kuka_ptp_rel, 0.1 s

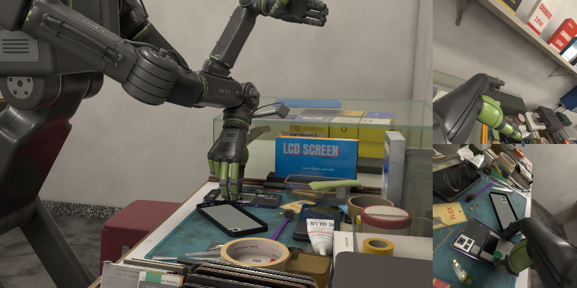R joints 58 -13 -90 56 49 -114 163, 421 31 25, 1 0 -100, -4 -100 0, 44, tips 14 16 124, 23 73 125, 7 77 126, -10 43 56, -22 42 51. L joints 35 19 23 111 65 -89 48, 519 242 417, 22 -92 -32, -97 -21 -8, 96, tips 15 12 123, 21 -106 124, 4 -106 125, -13 -107 122, -28 -104 102. Torso joints 449. Base. Camera 690 -953 349, -29 93 -21, 95 30 -1

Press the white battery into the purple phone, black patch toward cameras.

R: PTP_REL {A1 -0.11, A2 -0.17, A3 -0.08, A4 -0.47, A5 -0.11, A6 0.27, A7 -0.17}
R: GRIP(28.9)
L: PTP_REL {A1 0.02, A2 -0.01, A3 -0.02, A4 -0.06, A5 -0.02, A6 0.02, A7 -0.03}
